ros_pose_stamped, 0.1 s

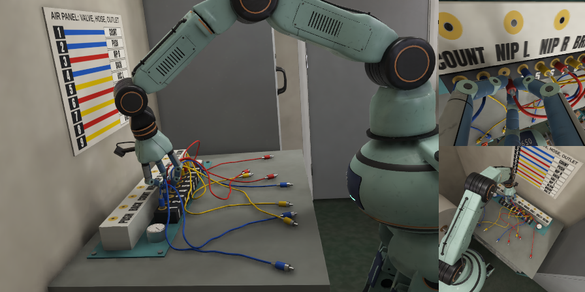R 573 74 927, -13 -30 -95, -50 -81 32, 9, tips 0 -15 145, 8 6 145, -10 7 146. Base. Camera 253 1000 1271, 18 -95 -26, -98 -16 -11
pose: {position: {x: 0.5732, y: 0.0740, z: 0.9265}, orientation: {x: 0.950, y: -0.266, z: -0.023, w: 0.162}}
gripper: {position: 0.0087}
thumb: {thumb_x: 0.0000, thumb_y: -0.0152, thumb_z: 0.1453}
index: {index_x: 0.0078, index_y: 0.0062, index_z: 0.1450}
middle: {middle_x: -0.0096, middle_y: 0.0070, middle_z: 0.1458}
base: {forward: 0.0000, left: 0.0000, turn_left: 0.000}

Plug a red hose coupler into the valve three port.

pose: {position: {x: 0.5740, y: 0.0742, z: 0.9185}, orientation: {x: 0.949, y: -0.269, z: -0.031, w: 0.159}}
gripper: {position: 0.0000}
thumb: {thumb_x: 0.0000, thumb_y: -0.0048, thumb_z: 0.1399}
index: {index_x: -0.0074, index_y: 0.0003, index_z: 0.1360}
middle: {middle_x: 0.0087, middle_y: -0.0027, middle_z: 0.1340}
